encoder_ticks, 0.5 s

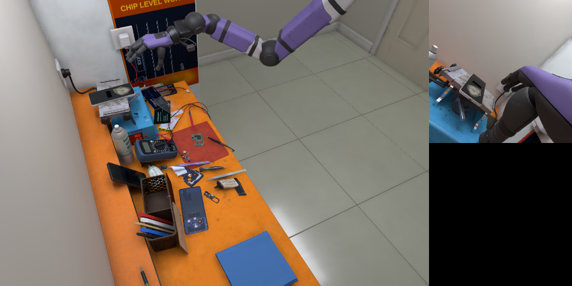R joints 39 30 88 -47 -42 19, 631 -279 237, 53 -7 -84, 84 -2 54, 93, tips 15 -10 122, 21 103 119, 4 105 123, -13 105 119, -28 102 98. Torso joints 245. Base. Camera 809 706 877, -29 -60 -74, -90 43 0
2497,2393,3053,1513,1565,2261,93,15,-10,122,21,103,119,4,105,123,-13,105,119,-28,102,98,245,0,0,2048

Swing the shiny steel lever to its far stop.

2641,2373,3070,1285,1613,2374,93,15,-10,122,21,103,119,4,105,123,-13,105,119,-28,101,98,245,0,0,2048
